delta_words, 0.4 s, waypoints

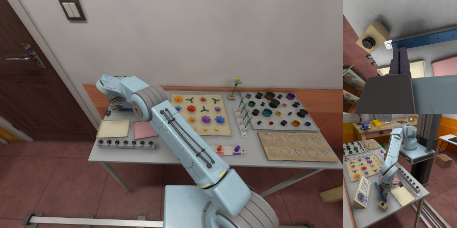R -289 652 582, 1 99 17, 100 0 -4, 2. Base. Camera 698, 0 77 63, 100 0 0

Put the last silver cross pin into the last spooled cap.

R down 5 ccw 1 close 2 B500500500
